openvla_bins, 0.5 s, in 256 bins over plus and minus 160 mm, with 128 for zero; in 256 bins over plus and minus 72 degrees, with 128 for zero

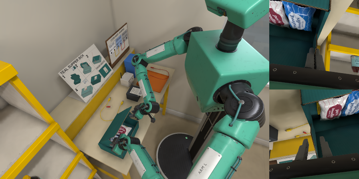R -17 174 1074, -59 31 74, -43 65 -62, 30. L -140 343 947, -60 28 75, -41 69 -59, 2. Base. Camera 1931, -6 -68 -73

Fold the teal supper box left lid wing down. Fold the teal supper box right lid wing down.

150 97 142 95 133 123 70 128 127 128 128 128 128 0 128 128 128
